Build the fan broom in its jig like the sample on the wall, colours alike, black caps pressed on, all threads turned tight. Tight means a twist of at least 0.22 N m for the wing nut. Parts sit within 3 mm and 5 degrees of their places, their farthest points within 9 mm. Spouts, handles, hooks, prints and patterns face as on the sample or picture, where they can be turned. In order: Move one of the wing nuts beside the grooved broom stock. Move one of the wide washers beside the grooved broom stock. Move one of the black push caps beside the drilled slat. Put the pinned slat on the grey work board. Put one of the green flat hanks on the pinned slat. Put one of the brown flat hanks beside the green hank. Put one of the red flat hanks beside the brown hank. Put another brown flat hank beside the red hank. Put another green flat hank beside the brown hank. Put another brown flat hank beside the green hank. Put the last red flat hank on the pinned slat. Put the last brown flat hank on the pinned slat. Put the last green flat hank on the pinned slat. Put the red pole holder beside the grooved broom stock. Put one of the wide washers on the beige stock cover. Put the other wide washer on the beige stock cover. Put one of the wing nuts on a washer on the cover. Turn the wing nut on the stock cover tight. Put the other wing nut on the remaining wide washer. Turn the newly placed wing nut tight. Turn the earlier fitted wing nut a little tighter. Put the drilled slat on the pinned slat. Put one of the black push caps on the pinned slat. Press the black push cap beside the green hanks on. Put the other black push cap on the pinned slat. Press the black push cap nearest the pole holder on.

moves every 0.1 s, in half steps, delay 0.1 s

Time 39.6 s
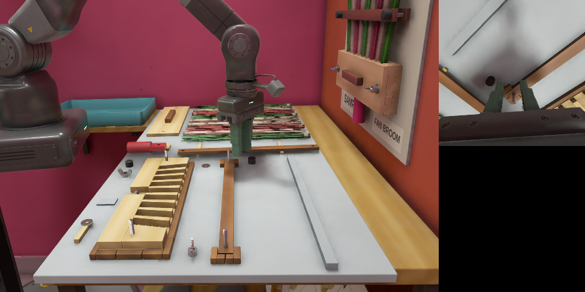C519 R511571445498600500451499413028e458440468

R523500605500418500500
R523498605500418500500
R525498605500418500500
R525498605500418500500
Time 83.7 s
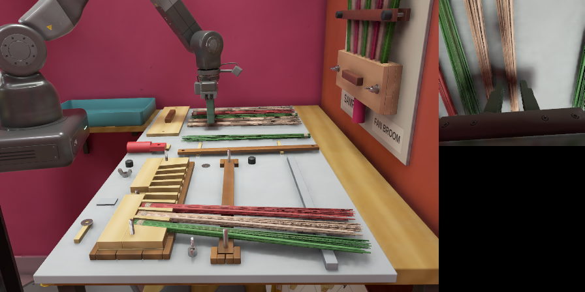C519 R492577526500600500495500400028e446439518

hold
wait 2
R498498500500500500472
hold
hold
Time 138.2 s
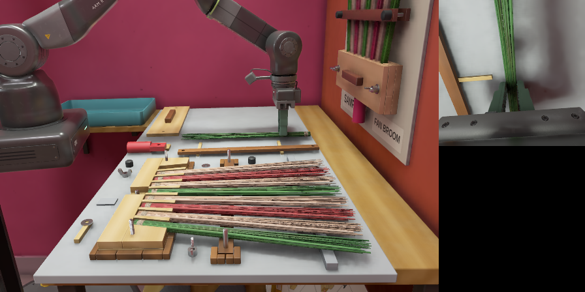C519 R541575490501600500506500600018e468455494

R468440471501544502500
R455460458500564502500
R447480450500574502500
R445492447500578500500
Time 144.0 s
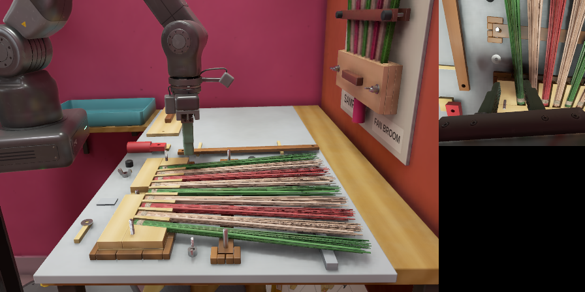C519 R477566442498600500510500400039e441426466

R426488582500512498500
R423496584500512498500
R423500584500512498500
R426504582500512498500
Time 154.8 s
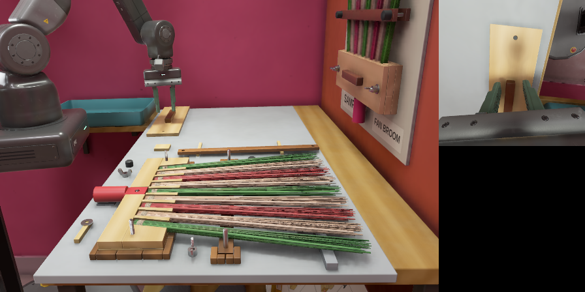C519 R456568536500600499400500491037e421425524

R503510569502522500500
R501514546502514500500
R500512523502508500500
R502504509
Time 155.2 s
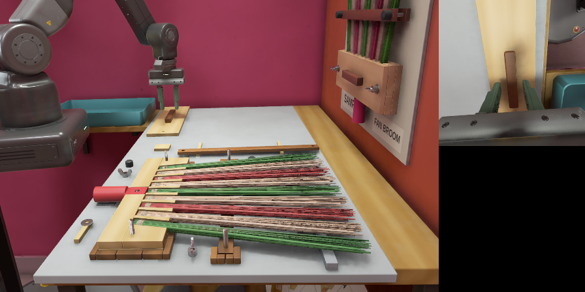C519 R457571548500600499400500503037e421428530

R500500500
hold
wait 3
R500498494
hold
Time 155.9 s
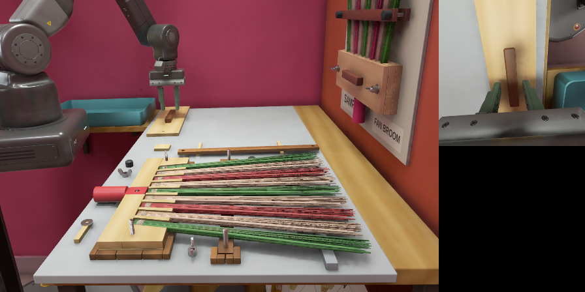C519 R457571548500600500400500503037e422429530

hold
hold
R497512497
R497526497
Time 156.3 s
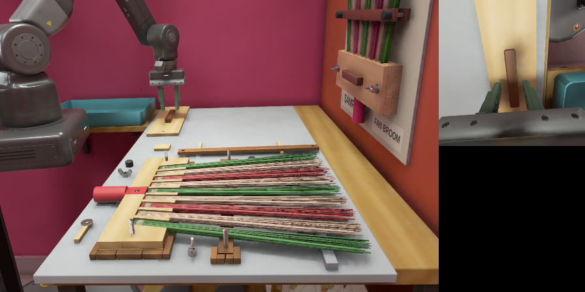C519 R457572547500600500400500503037e422429531

R499530498
R500524500
R499514498
hold
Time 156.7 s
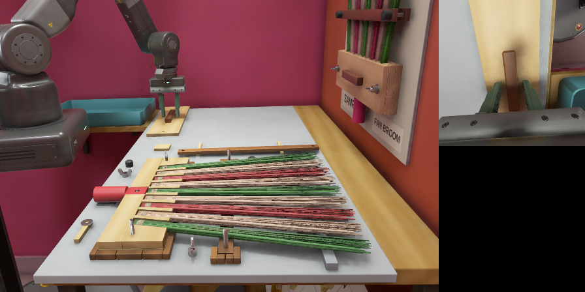C519 R457577547500600500400500503037e425433534

hold
hold
R499498498500500498463
hold
hold
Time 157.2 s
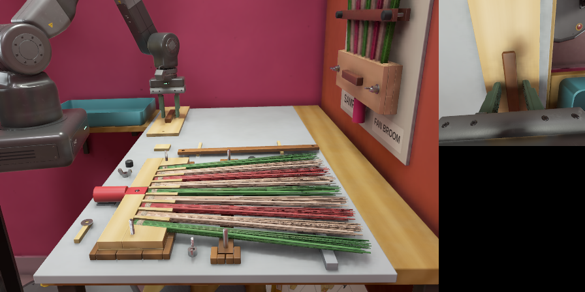C519 R457577547500600500400500503037e425433534

hold
hold
hold
hold
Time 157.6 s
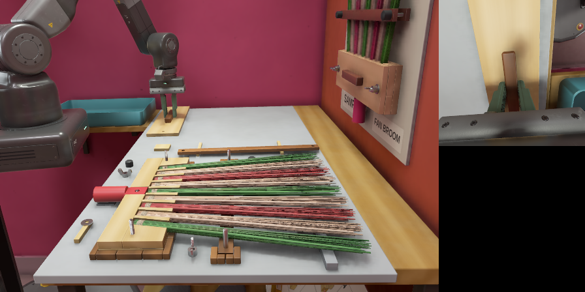C519 R457577547500600500400500503020e425433534

hold
R500484500
R500456500
R500430484
R501418457
R504430427
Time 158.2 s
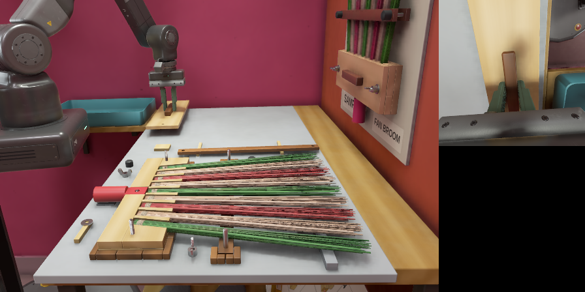C519 R457567545501600500400501503020e419424525

R505454396
R506478378500502502500
R506492370
R506498368
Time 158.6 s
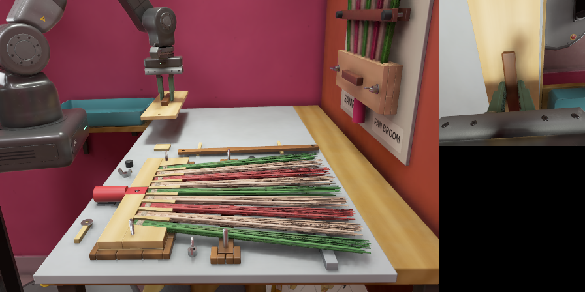C519 R458559523500600501400500504020e419417509

R508498368
R508498370
R508500370
R506500370
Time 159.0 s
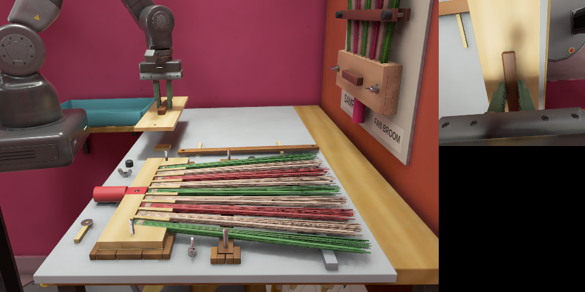C519 R460559495500600501400500504020e423415495

R506500368
R508500368
R508500368
R508500370498502500500
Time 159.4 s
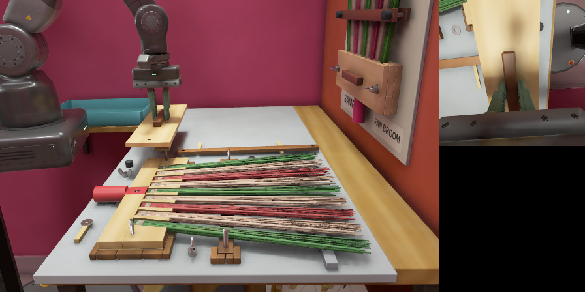C519 R462559468500600501400500504020e427416479

R508500370
R508498370
R508498368
R508500370
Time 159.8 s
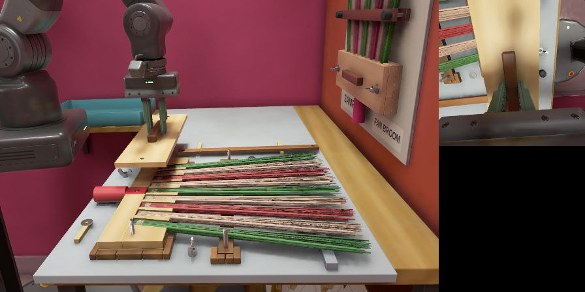C519 R463559440500600501400500505020e429418463

R507502374
R506504384
R506504401
R506508425
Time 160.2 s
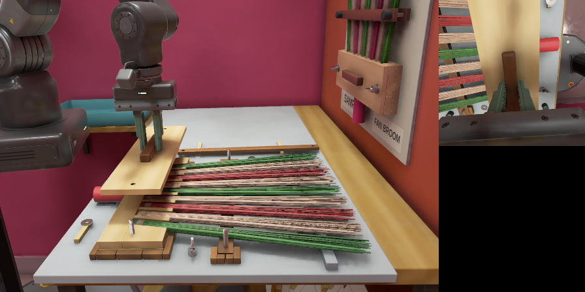C519 R464559414500600501400500505020e431423449

R504512451
R502512474
R500506490498500500500
R498500500
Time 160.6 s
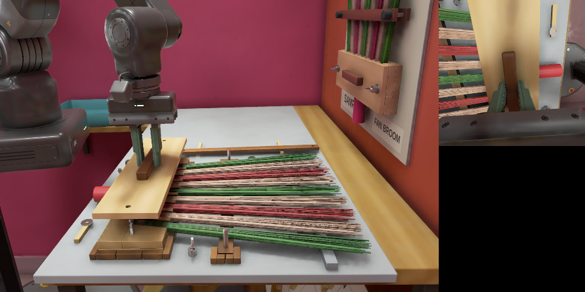C519 R465562405500600500400500505020e433426444

hold
hold
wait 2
R499496506
hold
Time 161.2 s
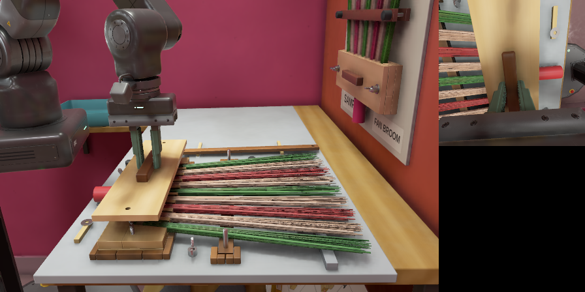C519 R465562405500600500400500505020e433425444

hold
hold
R500506502
R499514504
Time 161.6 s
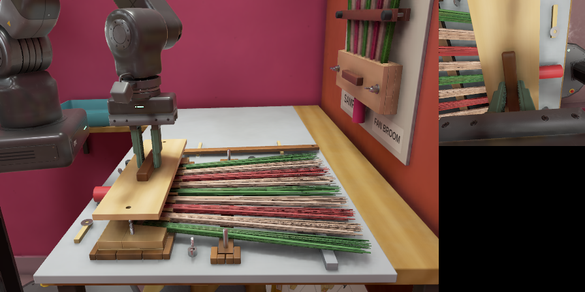C519 R465562405500600500400500505020e433426444

R499510504500500498500
hold
R498498501
hold
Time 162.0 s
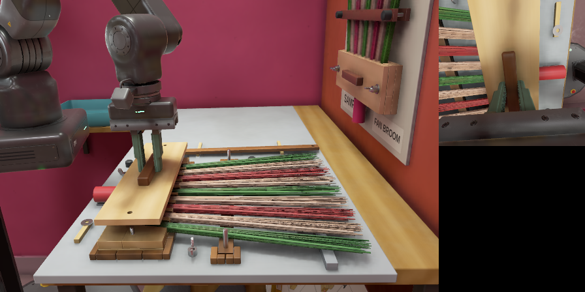C519 R465564405501600500400501505020e434427443

hold
R498504501
R498508501
R500506502
hold
